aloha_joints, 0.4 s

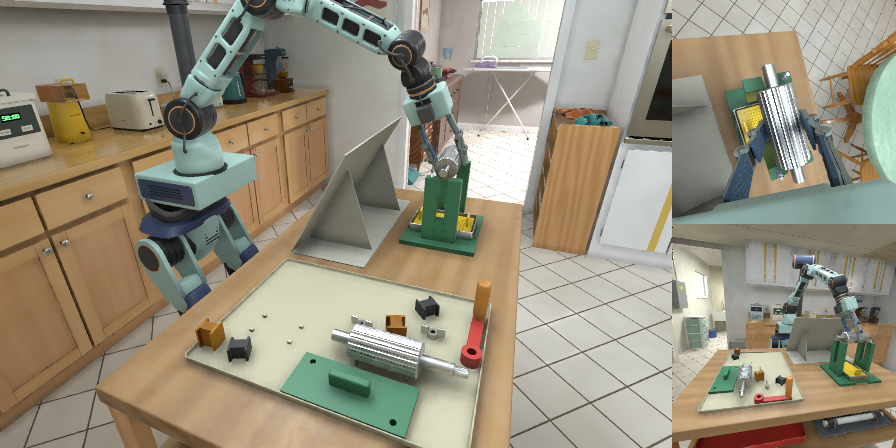R joints -16 36 -12 80 25 43 81, 696 149 199, 37 23 -90, 93 -2 37, 54. Torso joints 383. Base. Camera 824 -807 487, -38 81 -44, 91 41 -3
[-0.281, 0.628, -0.203, 1.395, 0.444, 0.752, 1.419, 0.39, 0.383, 0.000, 0.000, 0.000]

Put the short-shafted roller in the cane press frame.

[-0.267, 0.652, -0.182, 1.436, 0.469, 0.686, 1.385, 0.33, 0.384, 0.000, 0.000, 0.000]
